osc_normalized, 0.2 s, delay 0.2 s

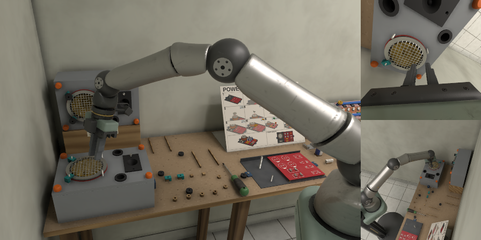R 743 16 196, 12 28 -95, -91 41 1, 21. Base. Camera 295 597 670, 26 -85 -45, -95 -31 4

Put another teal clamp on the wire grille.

[-0.207, -0.212, -0.048, -0.032, 0.036, -0.121, 0.56, 0.000, 0.000, 0.000]
